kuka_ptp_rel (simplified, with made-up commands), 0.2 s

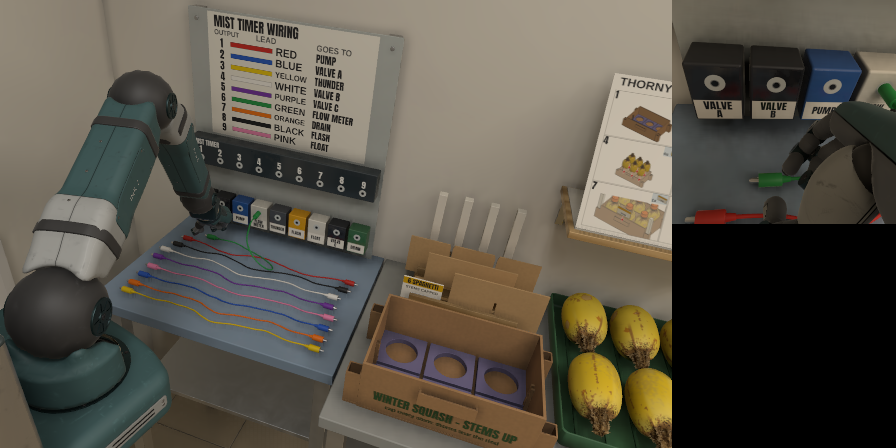R joints -25 53 96 -8 52, 636 308 41, 0 52 -85, 96 -25 -15, 13, tips 17 26 106, 18 65 108, 6 44 75. Torso joints 705. Camera -190 -500 779, 76 39 -52, 50 -86 9

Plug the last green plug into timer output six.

PTP_REL {A1 0.24, A2 0.78, A3 -0.67, A4 -0.63, A5 -1.89}
GRIP(8.3)
SET_thumb({thumb_x 0.7, thumb_y 3.0, thumb_z -0.9})
SET_index({index_x 0.4, index_y -3.3, index_z -1.0})
SET_middle({middle_x 0.0, middle_y 0.0, middle_z -1.2})
